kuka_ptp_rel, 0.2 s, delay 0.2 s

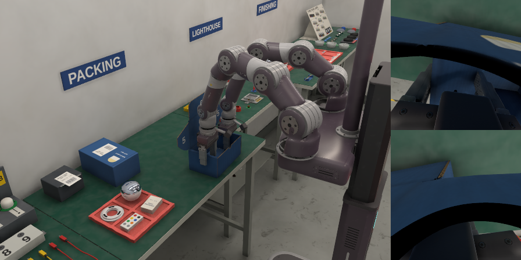R joints -10 53 25 81 0 20 10, 470 -115 26, 0 0 -100, 2 -100 0, 13. L joints -16 49 20 88 1 23 15, 463 76 69, 0 -1 -100, 1 -100 1, 72. Torso joints 774. Base. Camera -229 1212 911, 49 -74 -47, -84 -54 -3

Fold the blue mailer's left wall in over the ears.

R: PTP_REL {A1 -0.19, A2 -1.39, A3 -0.14, A4 0.88, A5 -0.36, A6 0.81, A7 0.74}
R: GRIP(9.0)
L: PTP_REL {A1 0.04, A2 -0.14, A3 -0.21, A4 -0.06, A5 -0.81, A6 0.51, A7 0.65}
L: GRIP(65.1)
SET_base({forward 0.0, left 0.0, turn_left -0.05})
